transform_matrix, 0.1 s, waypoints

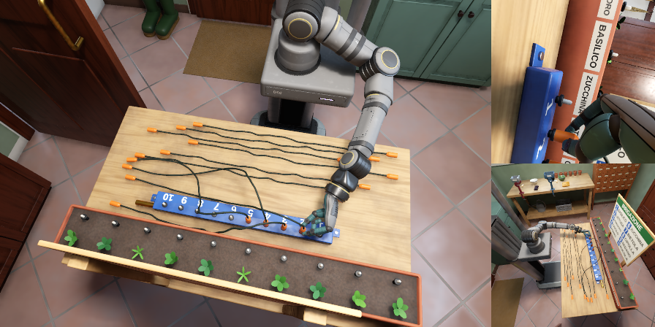R 588 101 54, 39 -75 -53, 92 34 20, 0, tips 8 31 103, 13 50 106, 6 38 53. Base. Camera 795 17 892, -40 -12 -91, -20 98 -4
matrix: -0.030 0.919 0.393 0.588 0.569 0.339 -0.749 0.101 -0.822 0.201 -0.533 0.054; gripper: 0.000; thumb: 0.008 0.031 0.103; index: 0.013 0.050 0.106; middle: 0.006 0.038 0.053
base: 0.000 0.000 0.000

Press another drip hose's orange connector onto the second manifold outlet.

matrix: -0.082 0.933 0.350 0.589 0.559 0.333 -0.759 0.099 -0.825 0.133 -0.549 0.054; thumb: 0.018 0.059 0.088; index: 0.020 0.016 0.086
base: 0.000 0.000 0.001
